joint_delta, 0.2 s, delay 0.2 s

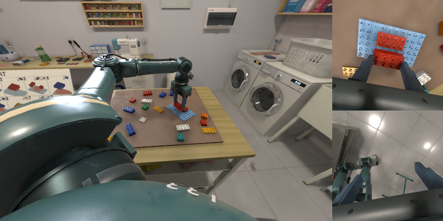R joints 28 105 -8 120 -68 101 -153, 302 -413 229, 0 0 -100, 0 -100 0, 110. L joints 93 59 -96 89 92 -87 19, 493 359 77, -1 0 -100, -17 -99 0, 57. Torso joints 402. Base. Head 45 41. Camera 89 59 458, 53 53 -66, 71 -71 0

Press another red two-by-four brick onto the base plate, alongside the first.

L486504499502495517504490 B500500500
